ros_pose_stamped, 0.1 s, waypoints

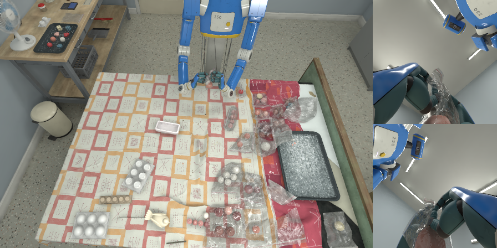R 480 -64 1004, -1 99 11, 0 -11 99, 0, tips 19 41 104, 19 53 107, 6 45 63. L 481 -69 1029, 2 -94 34, 1 -34 -94, 0, tips 17 -42 104, 19 -55 106, 6 -45 63. Base. Camera 1497 -142 2072, -51 -4 -86, -7 100 -1
right_pose: {position: {x: 0.4802, y: -0.0637, z: 1.0042}, orientation: {x: 0.004, y: -0.669, z: -0.744, w: 0.005}}
right_gripper: {position: 0.0000}
right_thumb: {thumb_x: 0.0192, thumb_y: 0.0412, thumb_z: 0.1042}
right_index: {index_x: 0.0194, index_y: 0.0528, index_z: 0.1075}
right_middle: {middle_x: 0.0062, middle_y: 0.0448, middle_z: 0.0628}
left_pose: {position: {x: 0.4806, y: -0.0695, z: 1.0293}, orientation: {x: -0.004, y: 0.576, z: -0.817, w: 0.007}}
left_gripper: {position: 0.0000}
left_thumb: {thumb_x: 0.0170, thumb_y: -0.0425, thumb_z: 0.1044}
left_index: {index_x: 0.0190, index_y: -0.0546, index_z: 0.1060}
left_middle: {middle_x: 0.0064, middle_y: -0.0447, middle_z: 0.0626}
base: {forward: 0.0000, left: 0.0000, turn_left: 0.000}

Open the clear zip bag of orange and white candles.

right_pose: {position: {x: 0.4807, y: -0.0707, z: 1.0054}, orientation: {x: 0.008, y: -0.664, z: -0.748, w: 0.007}}
right_thumb: {thumb_x: 0.0202, thumb_y: 0.0562, thumb_z: 0.0952}
right_index: {index_x: 0.0224, index_y: 0.0355, index_z: 0.0955}
right_middle: {middle_x: 0.0062, middle_y: 0.0440, middle_z: 0.0633}
left_pose: {position: {x: 0.4795, y: -0.0718, z: 1.0290}, orientation: {x: -0.003, y: 0.579, z: -0.815, w: 0.007}}
left_thumb: {thumb_x: 0.0208, thumb_y: -0.0581, thumb_z: 0.0942}
left_index: {index_x: 0.0217, index_y: -0.0403, index_z: 0.0972}
left_middle: {middle_x: 0.0064, middle_y: -0.0445, middle_z: 0.0633}
base: {forward: 0.0003, left: 0.0002, turn_left: 0.000}
